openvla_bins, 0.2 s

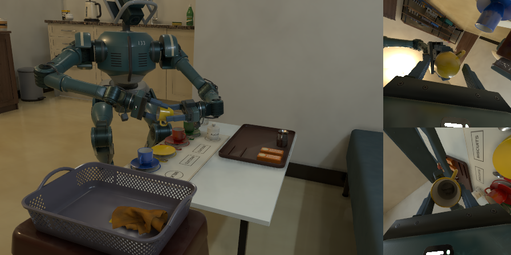R -114 -59 1286, 94 32 9, -31 73 60, 58. L -99 -55 1286, -96 13 -23, 27 50 -83, 78. Base. Camera 543, 4 -95 -31

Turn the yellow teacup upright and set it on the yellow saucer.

125 128 127 128 128 128 117 131 128 129 128 128 128 181 128 128 128
